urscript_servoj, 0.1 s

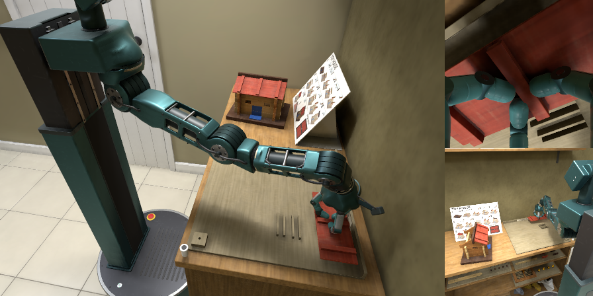R joints 19 70 33 29 -76 132, 706 -155 55, 0 0 -100, -87 -49 1, 14, tips 0 -13 134, 18 10 137, -11 6 135. Torso joints 508. Base. Camera 481 -676 704, -13 77 -62, 99 17 0
servoj([0.3230, 1.2277, 0.5747, 0.5090, -1.3265, 2.3028])
rq_move(231)
set_thumb([0.000, -0.013, 0.134])
set_index([0.018, 0.010, 0.137])
set_middle([-0.011, 0.006, 0.135])
set_torso([0.508])
set_base([0.000, 0.000, 0.0000])

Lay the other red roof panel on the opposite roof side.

servoj([0.3230, 1.2299, 0.5812, 0.5080, -1.3334, 2.3066])
rq_move(255)
set_thumb([0.000, -0.009, 0.130])
set_index([0.002, 0.001, 0.126])
set_middle([-0.001, 0.000, 0.127])
set_torso([0.511])
set_base([0.000, 0.000, 0.0002])
